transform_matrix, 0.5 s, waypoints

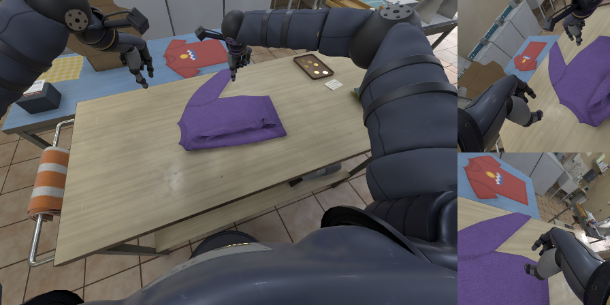R 696 -195 997, 0 -1 -100, 91 -42 0, 19, tips 15 23 124, 15 71 125, 6 43 74, -10 40 66, -21 39 60. L 586 91 1102, 0 0 -100, -94 34 0, 18, tips 15 -24 125, 15 -70 126, 7 -44 75, -10 -40 66, -22 -39 60. Base. Head -15 58. Camera 117 -18 1395, 51 -14 -85, -26 -97 0
right matrix: 0.422 0.907 -0.005 0.696 0.907 -0.422 -0.008 -0.195 -0.009 -0.001 -1.000 0.997; gripper: 0.019; thumb: 0.015 0.023 0.124; index: 0.015 0.071 0.125; middle: 0.006 0.043 0.074; ring: -0.010 0.040 0.066; little: -0.021 0.039 0.060
left matrix: -0.343 -0.939 0.004 0.586 -0.939 0.343 -0.002 0.091 0.001 -0.005 -1.000 1.102; gripper: 0.018; thumb: 0.015 -0.024 0.125; index: 0.015 -0.070 0.126; middle: 0.007 -0.044 0.075; ring: -0.010 -0.040 0.066; little: -0.022 -0.039 0.060
base: 0.000 0.000 0.000
head: -0.261 1.013

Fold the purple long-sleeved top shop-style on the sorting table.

right matrix: 0.001 1.000 0.003 0.785 1.000 -0.001 -0.003 -0.128 -0.003 0.003 -1.000 1.003; middle: 0.006 0.043 0.075
left matrix: -0.343 -0.939 0.004 0.586 -0.939 0.343 -0.003 0.091 0.002 -0.004 -1.000 1.102; little: -0.021 -0.039 0.059
